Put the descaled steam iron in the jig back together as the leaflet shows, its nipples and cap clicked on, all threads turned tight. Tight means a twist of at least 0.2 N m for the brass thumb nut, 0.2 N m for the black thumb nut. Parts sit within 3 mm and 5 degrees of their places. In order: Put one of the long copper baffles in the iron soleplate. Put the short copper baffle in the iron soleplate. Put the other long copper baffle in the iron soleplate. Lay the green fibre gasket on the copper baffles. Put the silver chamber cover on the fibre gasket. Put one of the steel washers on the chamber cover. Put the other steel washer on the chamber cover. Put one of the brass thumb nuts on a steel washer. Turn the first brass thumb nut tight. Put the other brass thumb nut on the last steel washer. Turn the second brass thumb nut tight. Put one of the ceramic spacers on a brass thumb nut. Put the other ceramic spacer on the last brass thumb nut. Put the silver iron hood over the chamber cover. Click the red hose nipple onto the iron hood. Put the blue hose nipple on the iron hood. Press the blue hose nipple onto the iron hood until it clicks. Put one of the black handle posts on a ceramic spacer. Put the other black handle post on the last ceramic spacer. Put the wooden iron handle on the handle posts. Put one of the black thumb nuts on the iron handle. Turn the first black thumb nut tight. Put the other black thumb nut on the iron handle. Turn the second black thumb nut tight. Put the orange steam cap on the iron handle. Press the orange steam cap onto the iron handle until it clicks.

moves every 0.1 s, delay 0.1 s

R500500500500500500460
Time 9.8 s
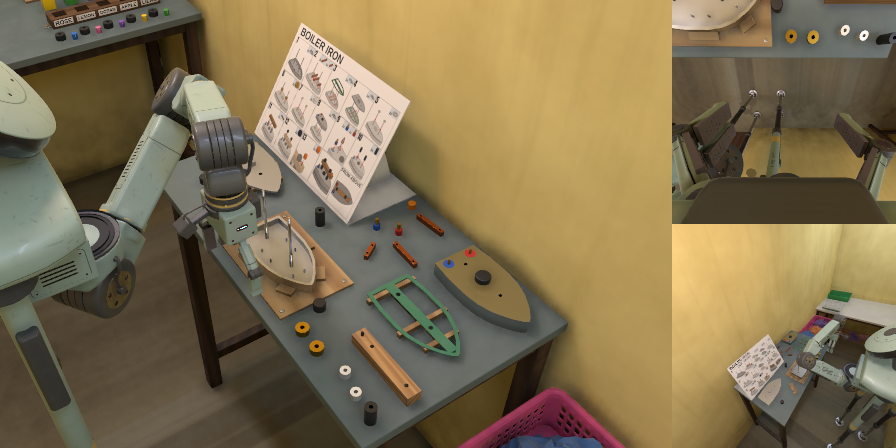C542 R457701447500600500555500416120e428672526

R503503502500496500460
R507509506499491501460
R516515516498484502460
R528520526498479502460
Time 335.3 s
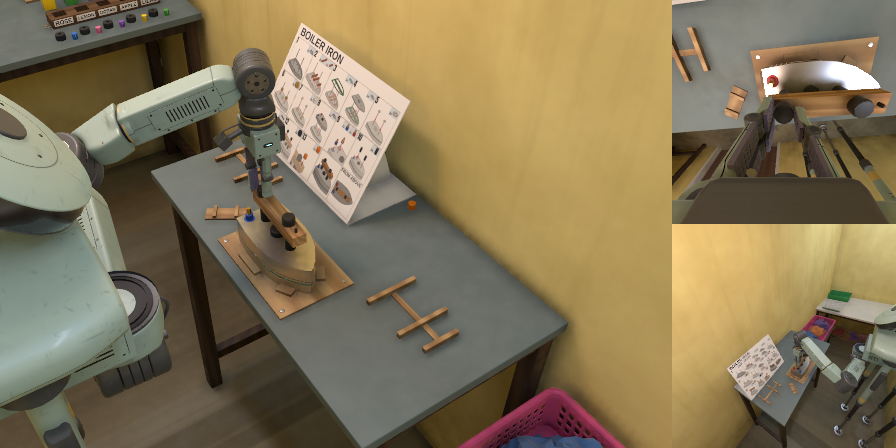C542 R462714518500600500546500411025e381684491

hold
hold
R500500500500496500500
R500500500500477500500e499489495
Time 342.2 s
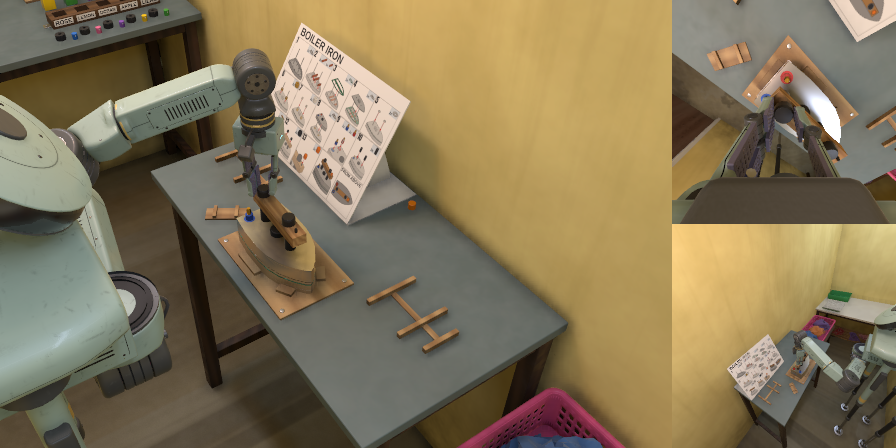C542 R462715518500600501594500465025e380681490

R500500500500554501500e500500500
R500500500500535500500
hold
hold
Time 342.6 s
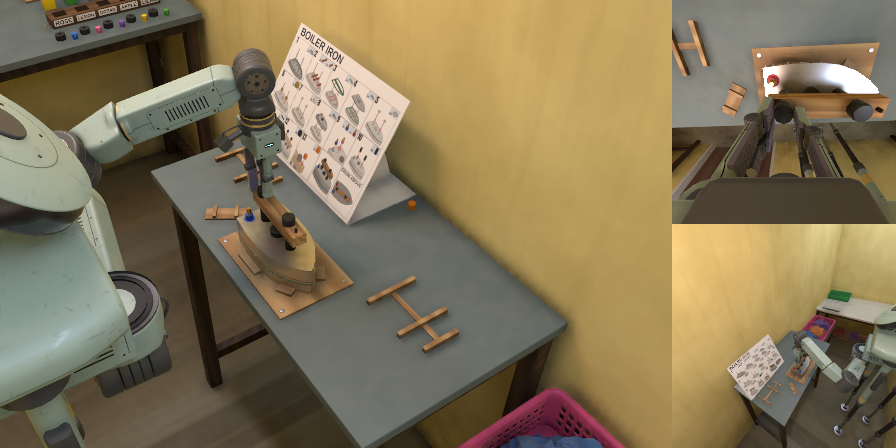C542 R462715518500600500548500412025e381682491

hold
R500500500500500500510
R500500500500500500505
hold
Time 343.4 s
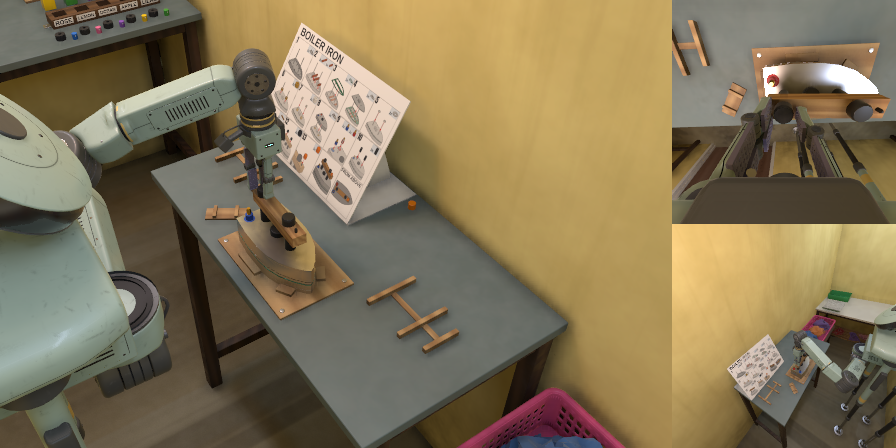C542 R462715518500600500556500417031e381682491

R500500500500442500500e498481491
R500500500500442500500e499492496
R500500501500442500500e500498499
R500500501500442500500e500501500
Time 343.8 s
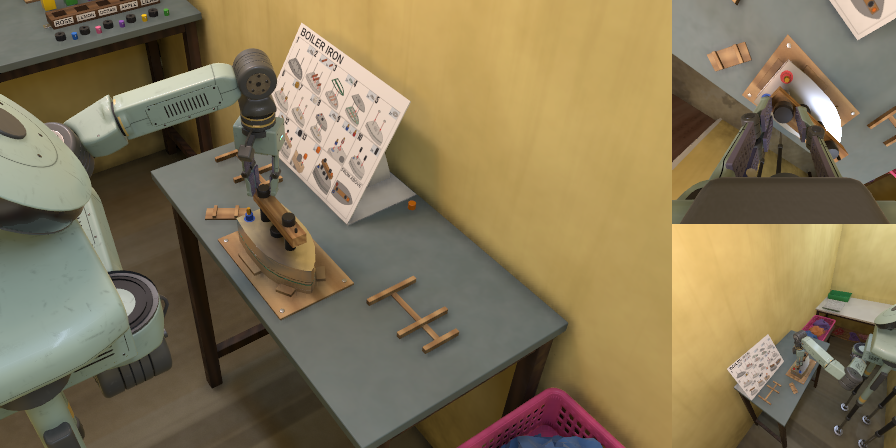C542 R462715518499600500599501484031e380676488

R500499500501441500500e500500500
R500500500501442500500e499501500
R500500500501441499500e499499499
R500501500500441499500e499501500
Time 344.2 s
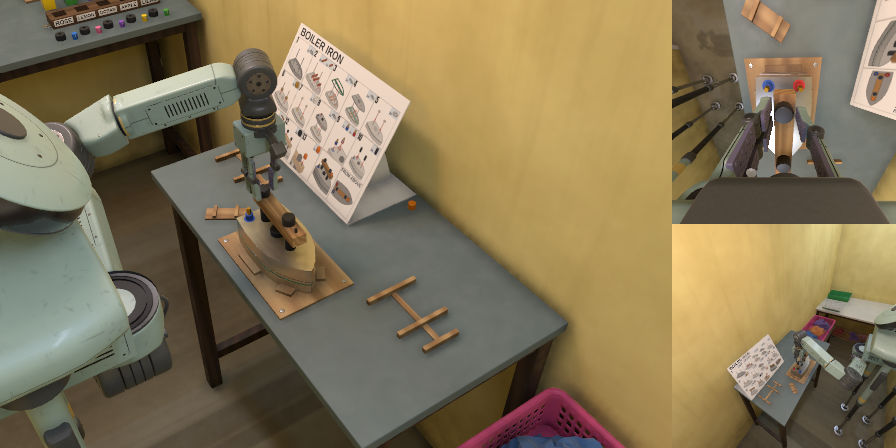C542 R462715518499600501579500562031e380676488

R500500500500441499500e500498499
R500500500500442500500e500501500
R499500500500442500500e500500500
R500500500500442500500e500501501
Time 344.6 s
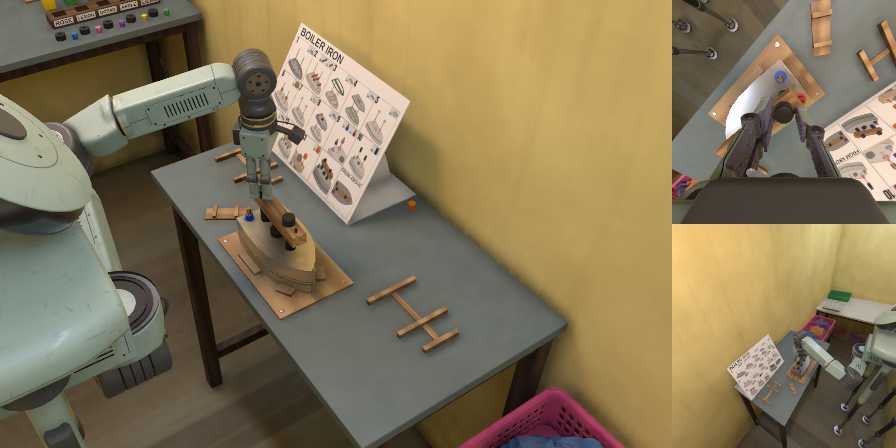C542 R462715518500600500498500600031e380676488

R500500500500441500500e499498499
R500500500501442500500e500500500
R499500500501441500500e499499499
R500500500500441499500e499501500
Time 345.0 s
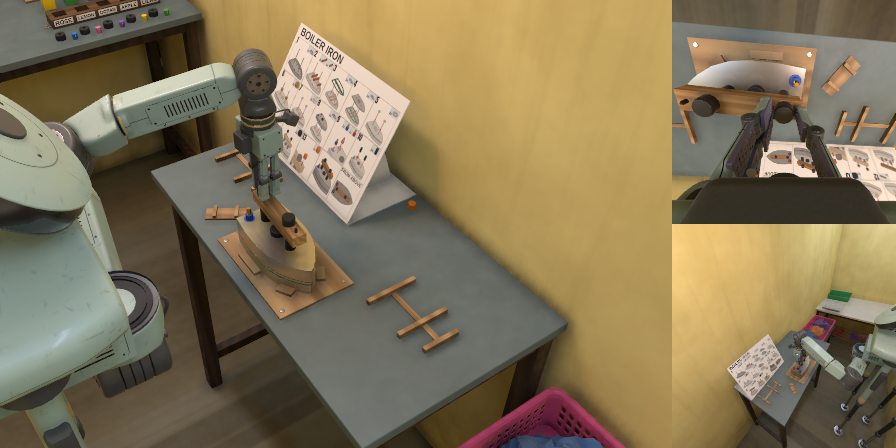C542 R462715518499600501424499565031e380676487

R500500500500442499500e500501500
R500500500500442500500e500501500
R500500500500441500500e501501501
R500500500500441500500e500500500
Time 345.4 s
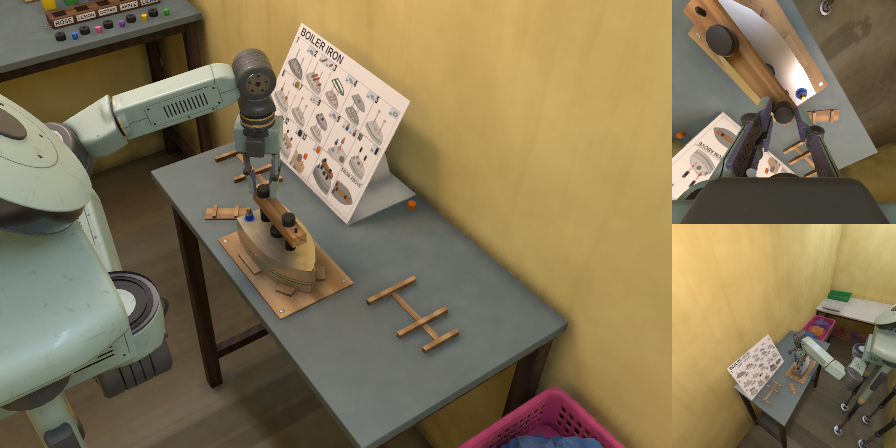C542 R462715518500600500401500488031e380676488

R500500500501441500500e499501500
R500500500501442500500e500499500
R500500499500441499500e500498499
R500500500500441499500e500498499
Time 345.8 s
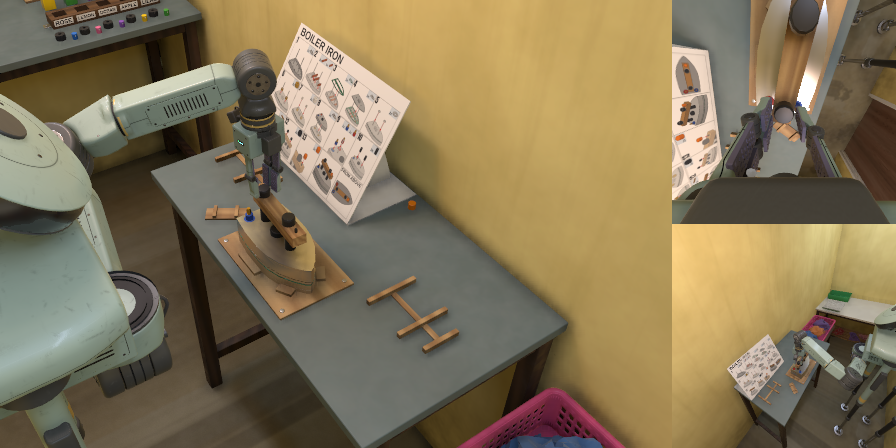C542 R462715518500600501442500418031e380675487

R500500500500442500500e501499500
R501500500500455500500
R500500500500476500500
hold
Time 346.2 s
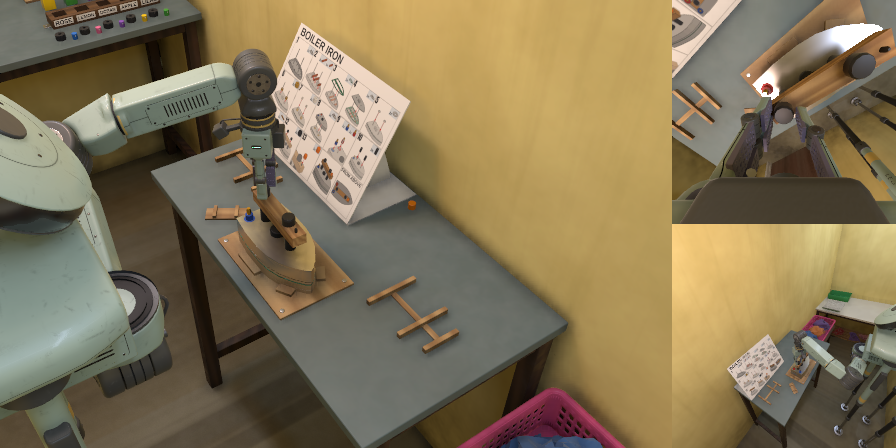C542 R462715518499600501499501400031e380675487

hold
hold
R500500500500500500492
hold
hold
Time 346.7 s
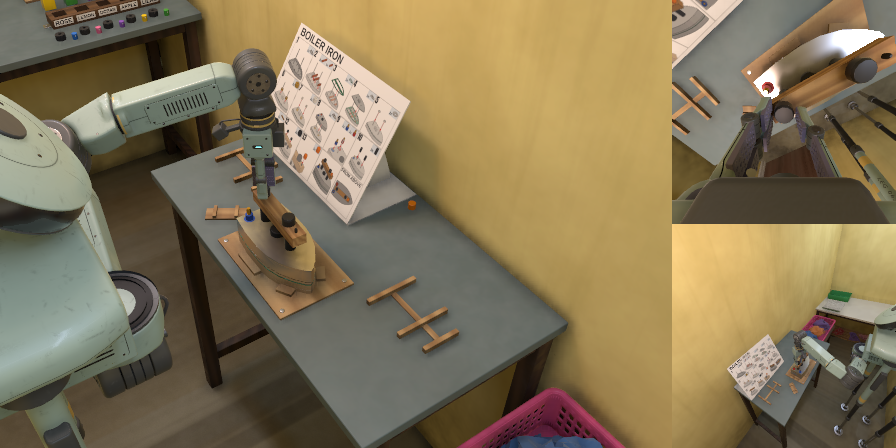C542 R462715518499600501501501400027e380674486

hold
R500500500500512500500
R500500500500534500496e501516508
R500500500500552500500
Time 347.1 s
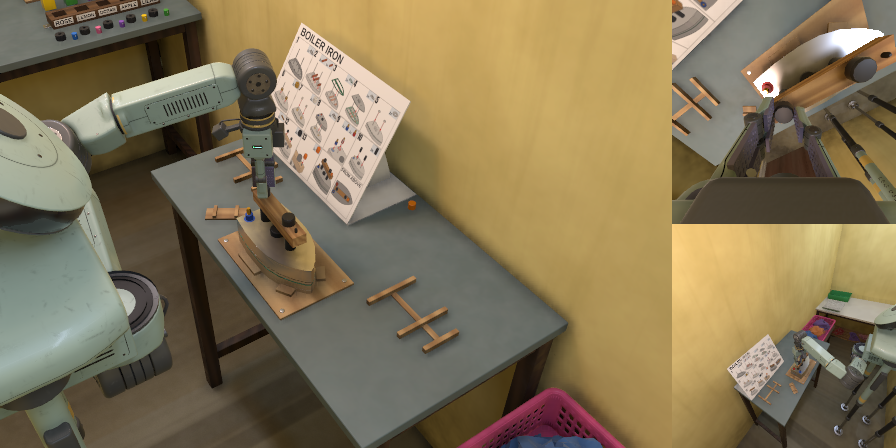C542 R462715518499600501490500401025e380676488

R500500500500558500500e502516508
R500500500500558500500e501505503
R500500500499558501500e501501501
R500500500499558501500e501499500
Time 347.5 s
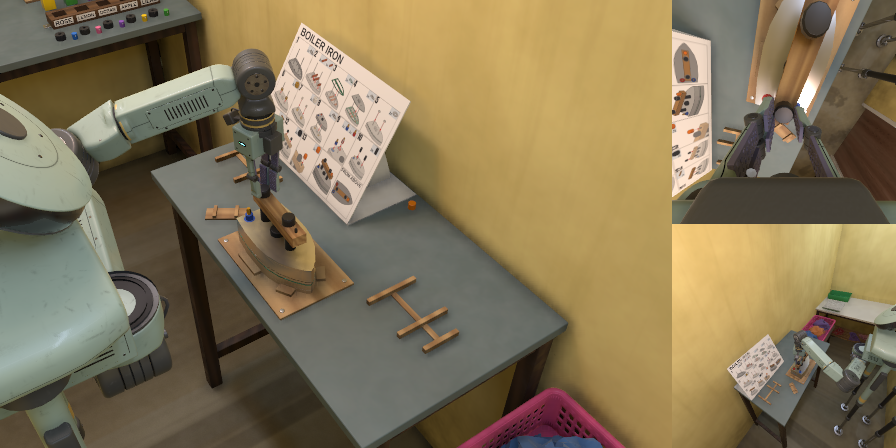C542 R462715518500600501427500432025e380680490

R500500500500558501500
R500500500500558501500e500499500
R500500500499558501500e501499500
R500500500499558501500e500495498
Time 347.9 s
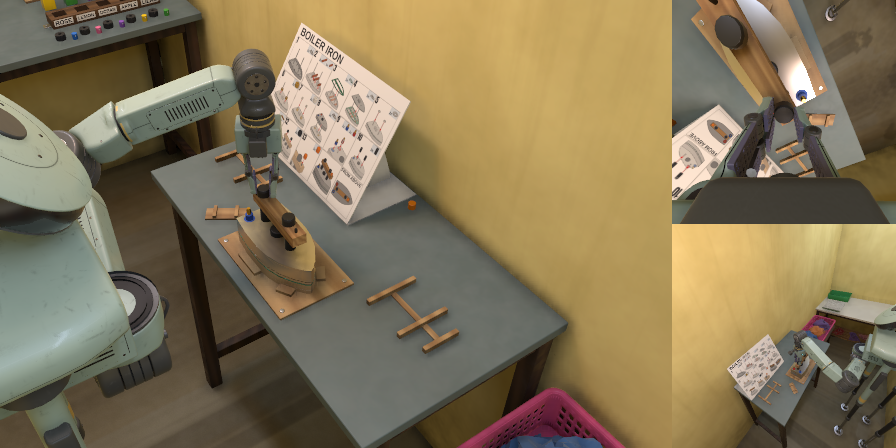C542 R462715518500600501400500508025e380681490

R500500500500559501500e501501501
R500500500500558500500e500497499
R500500500500559500500e500501500
R500500500500560501500e499497498
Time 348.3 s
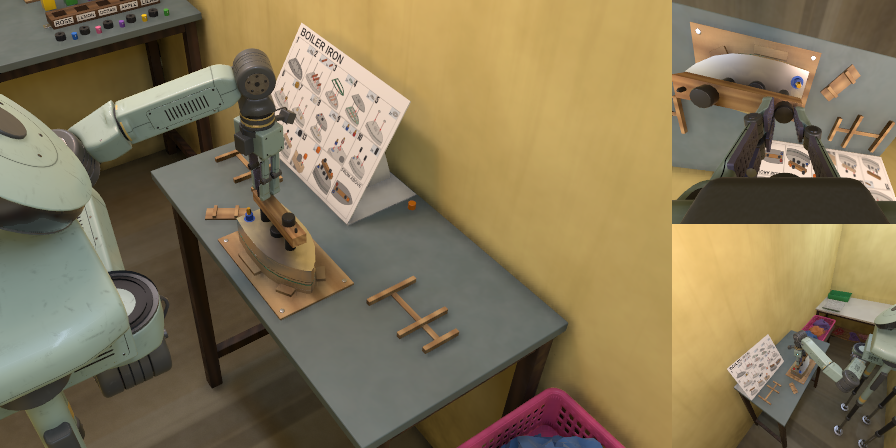C542 R462715518500600500437500578025e380681490

R500500500500559501500
R500500500500559501500e500499500
R500500500500558500500e500500500
R500500500500559500500e499496498
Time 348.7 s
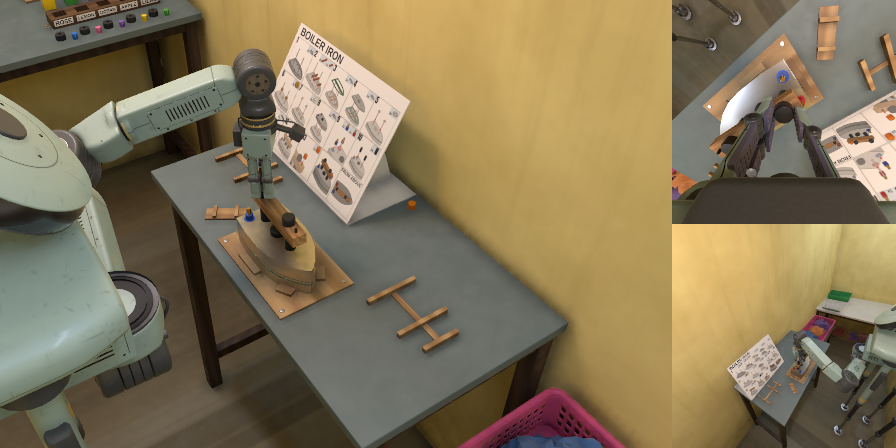C542 R462715518500600501526500596025e380681490

R500500500500559500500e501501501
R500500500500559501500e500497499
R500500500500558501500e501501501
R500500500500559501500e501497499
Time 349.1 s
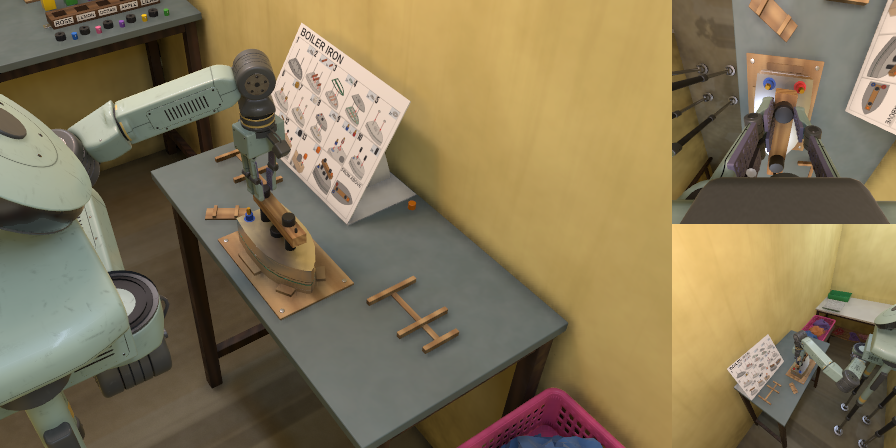C542 R462715518500600501584500555025e380681490

R500500500499558501500e501500500
R500500500500557501500e501501501
R500500500500558501500e501501501
R500500500500560500500
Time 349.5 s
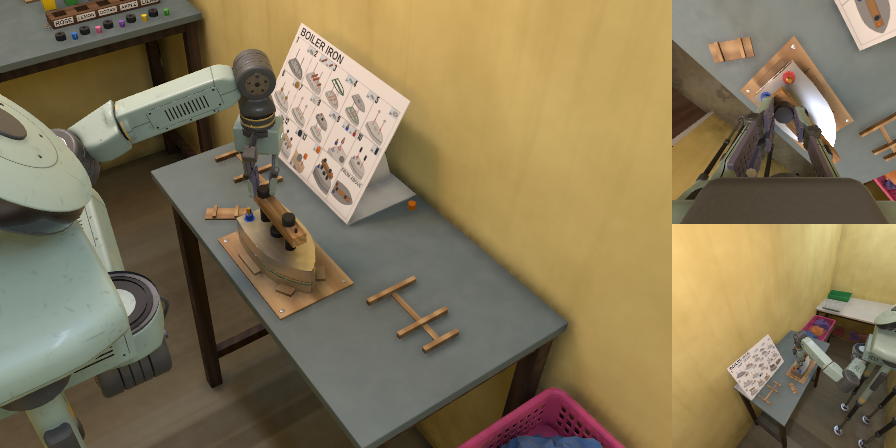C542 R462715518500600501594500465025e380681490

R500500500500558501500e502511505
R500500500500547501500e502505503
R500500500500525500500
hold
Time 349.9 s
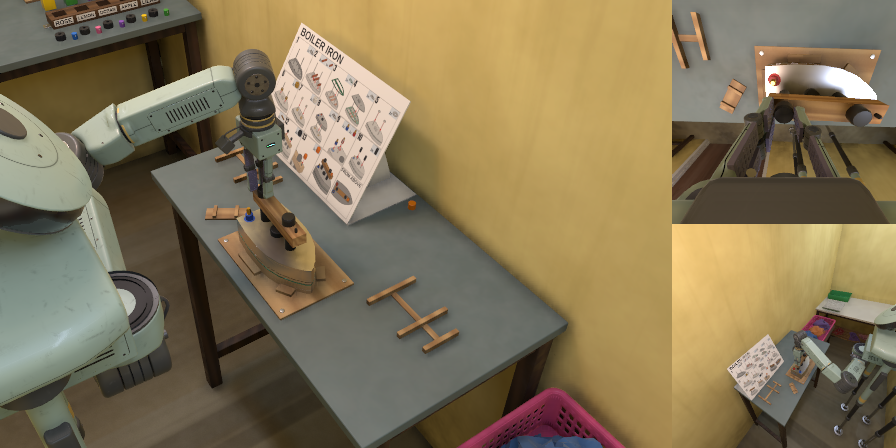C542 R462715518500600501552501414025e381684491

hold
R500500500500500500510
R500500500500500500505
hold
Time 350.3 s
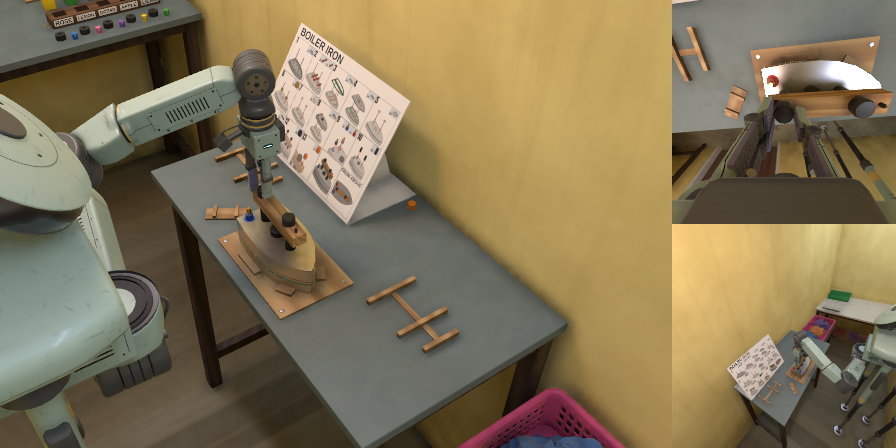C542 R462715518500600501546501411026e381684491

hold
R500500500500496500500
R500500500500477500500
R500500500500456500500e498484492
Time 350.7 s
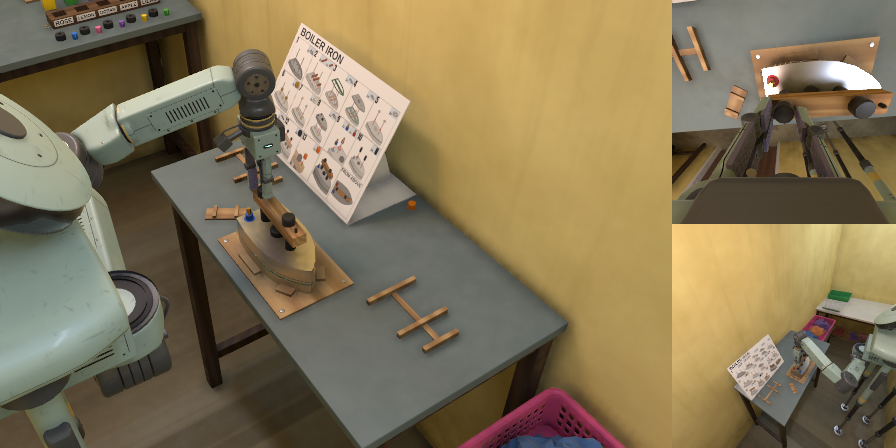C542 R462715518500600501548501412030e381683491

R500500500500445500500
R500500500500444500500
R501500500500443499500e499492496
R501500500501443499500e499498499
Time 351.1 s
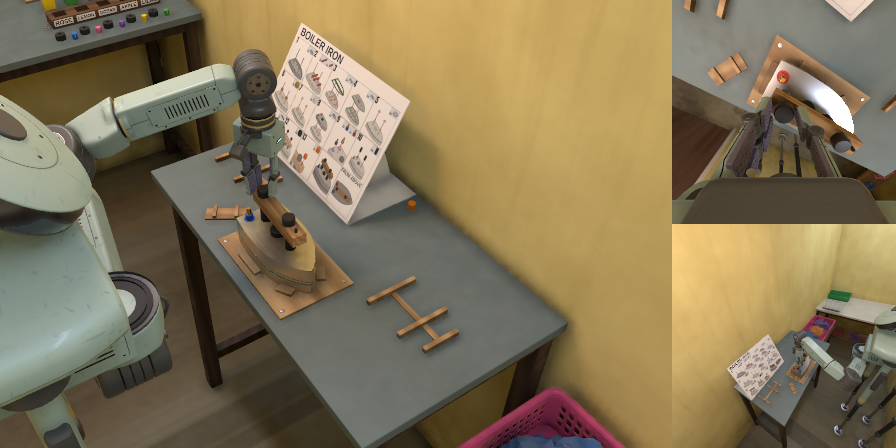C542 R462715518499600500593501463030e380677488

R500500501501442500500e499502501
R499500501500442500500e500499500
R500500500500443499500e500502501
R500500500500442499500e499500499
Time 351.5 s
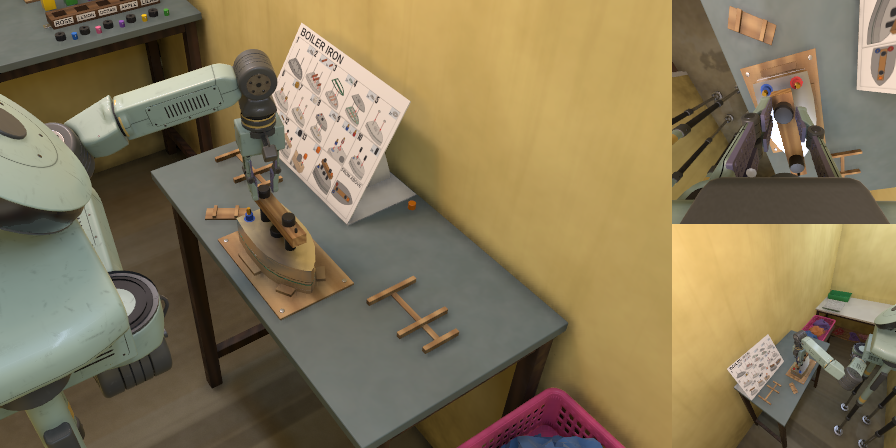C542 R462715518499600501591500542030e380676488

R500500500500442500500e500501500
R499499500500443500500e499499499
R500500500500443500500e500501501
R500500500501444500500e500499500
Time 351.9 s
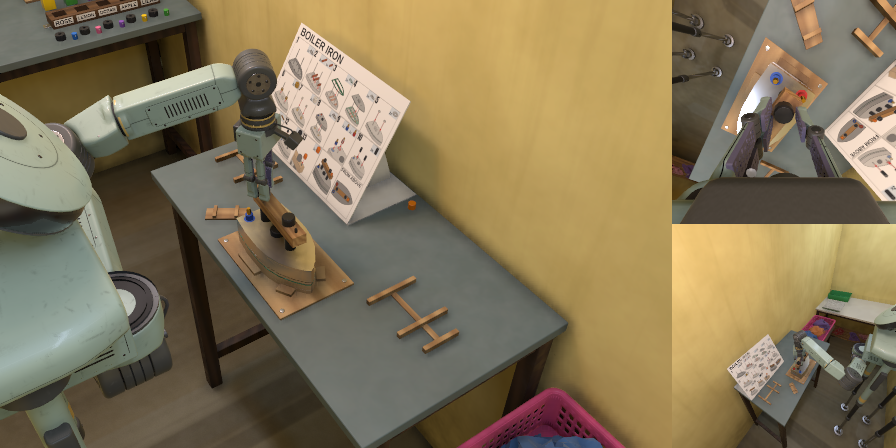C542 R462715518500600500521500598030e380676488

R500500500501443500500e501501501
R500500500500443500500e499499499
R500500500500442499500e499502500
R500500500500441499500e499499499
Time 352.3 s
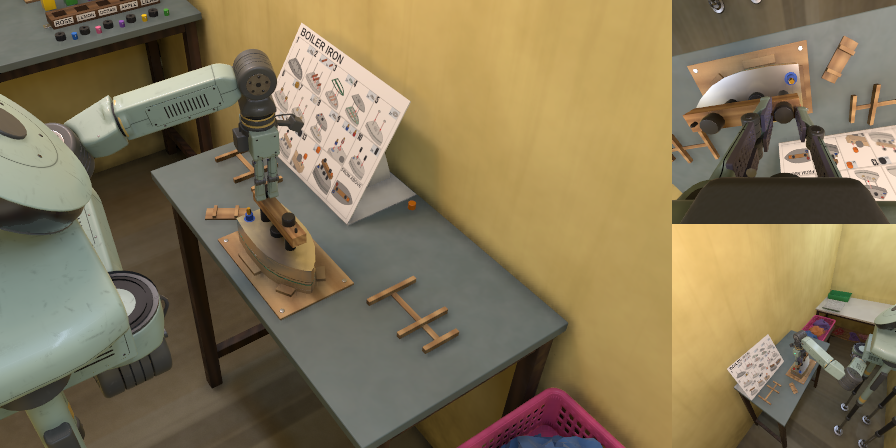C542 R462715518499600500453499588030e380676488

R500500500500443500500e499502500
R500500500500447500500
R500500500500465500500e499496498
hold
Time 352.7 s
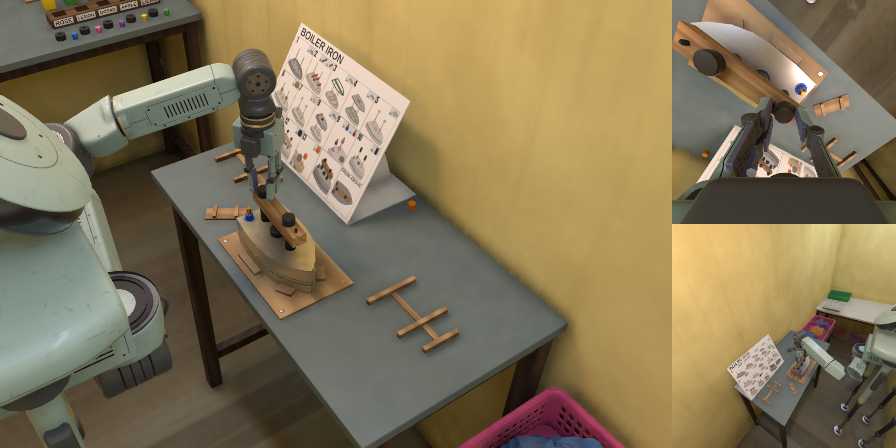C542 R462715518500600500404500527030e380676487

R500500500500498500500
hold
R500500500500500500486
hold
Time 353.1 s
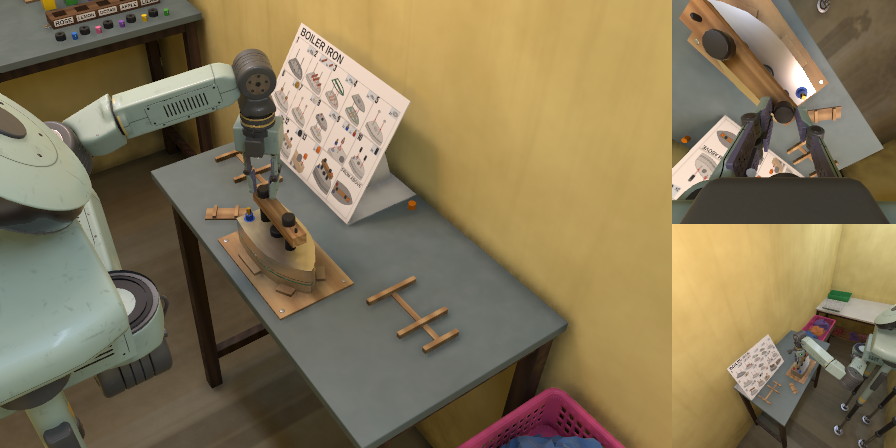C542 R462715518500600500401500515030e380675487

hold
hold
hold
hold
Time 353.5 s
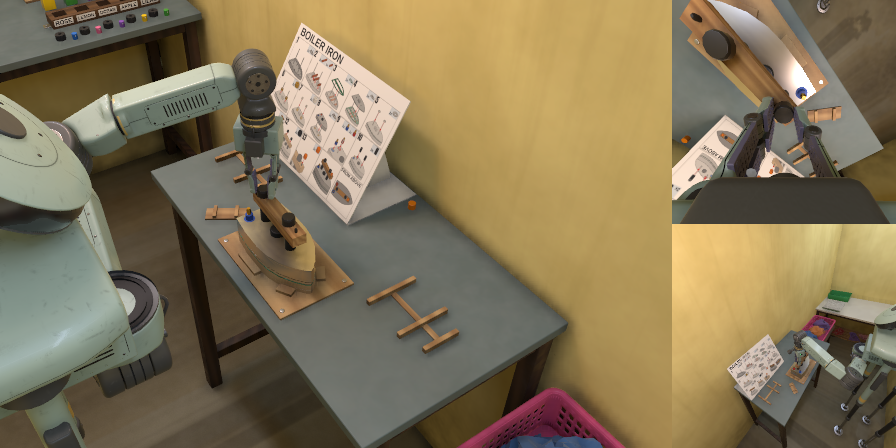C542 R462715518500600500401500515025e380675487

hold
hold
R500500500500504500500
R500500500500522500500
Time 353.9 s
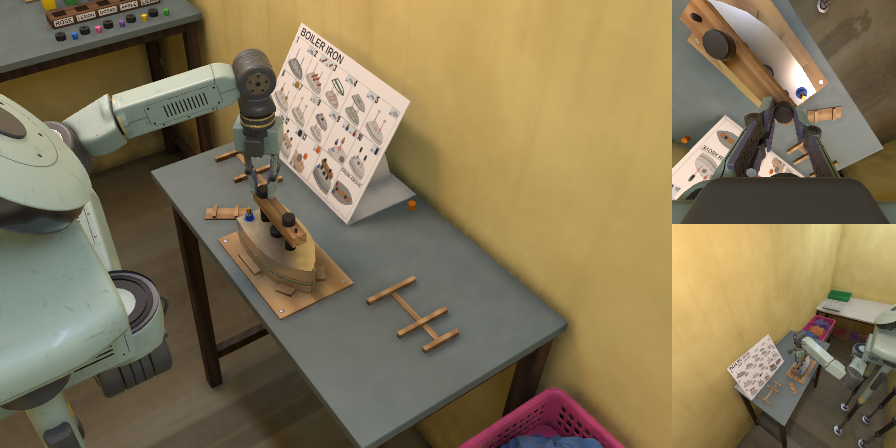C542 R462715518500600500401500515025e380675487

R500500500500543500500
R500500500500553500500
R500500500500555500500e501507503
R500500500500556501500
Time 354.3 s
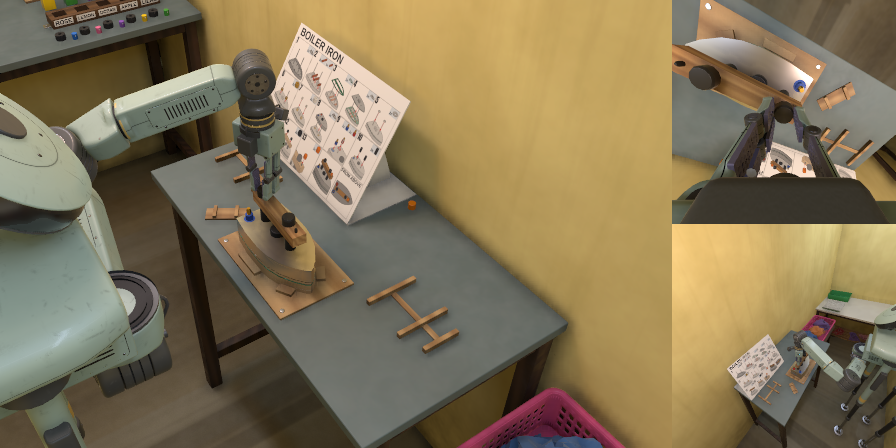C542 R462715518500600500420500560025e380680490

R500500500500557501500e501500500
R500500500500557501500e500500500
R500500500500556500500e499496498
R500500500500556501500e501498500
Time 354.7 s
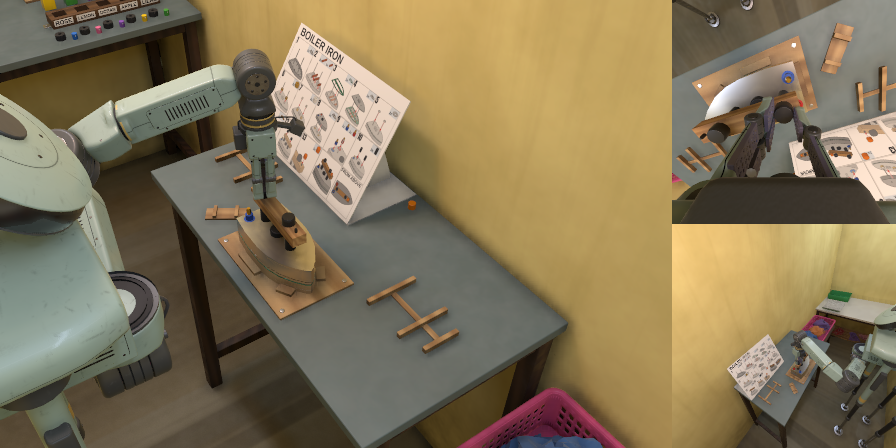C542 R462715518500600500497500600025e380681490

R500500500500558501500e500502501
R500500500500556501500e500500500
R500500500500557500500e500500500
R500500500500557500500e500497499
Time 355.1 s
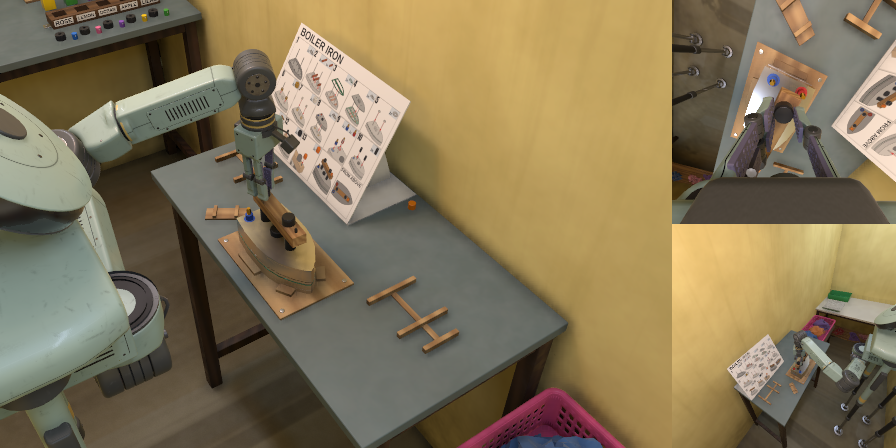C542 R462715518500600501563500578025e380681490

R500500500500554501500
R500500501500537501500
R500500501
R500500500500505500500
